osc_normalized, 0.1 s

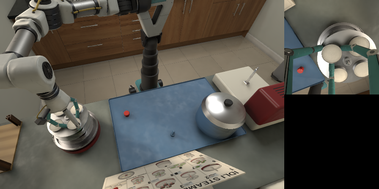R 545 -586 168, 0 0 -100, -87 -48 0, 48, tips 0 -31 199, 26 16 200, -26 15 199. Base. Camera 922 -424 734, -58 21 -79, 36 93 -1

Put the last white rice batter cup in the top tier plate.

[0.000, 0.000, 0.000, 0.000, 0.000, 0.000, 0.62, 0.000, -0.010, 0.003, 0.022, 0.005, 0.006, -0.013, 0.011, 0.005, 0.000, 0.000, 0.000]
